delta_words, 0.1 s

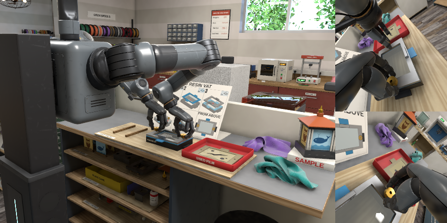R 80 405 1203, -2 100 0, 94 2 -35, 22, tips 17 28 123, 25 66 124, 6 66 124, -13 40 66. L -46 405 1300, -1 100 0, -91 -1 41, 21, tips 17 -28 124, 25 -67 125, 6 -64 125, -13 -41 66. Base. Camera 473, 1 24 97, 100 -2 0

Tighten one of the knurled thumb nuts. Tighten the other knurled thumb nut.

R right 1 away 1 tipnear 1 cw 20 close 18t501511497i500496499m500496499r500500498 L down 1 cw 20 close 18t501493497i499508498m500505497r500500497 B500500500
